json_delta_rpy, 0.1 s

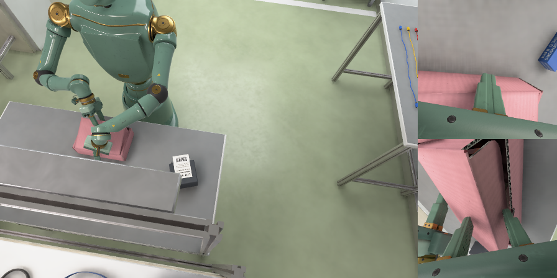R 478 -10 107, 48 34 -81, -86 1 -51, 47. L 618 2 66, 16 -37 -91, -2 -93 37, 0. Base. Camera 1007 561 1272, -42 -3 -91, -16 99 4

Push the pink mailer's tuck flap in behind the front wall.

{"right": {"position": {"x": -1.1, "y": 0.0, "z": -3.6}, "rotation": {"roll": 0.0, "pitch": 6.0, "yaw": 0.0}, "grip": 0.41}, "left": {"position": {"x": 3.0, "y": 6.1, "z": 10.8}}}
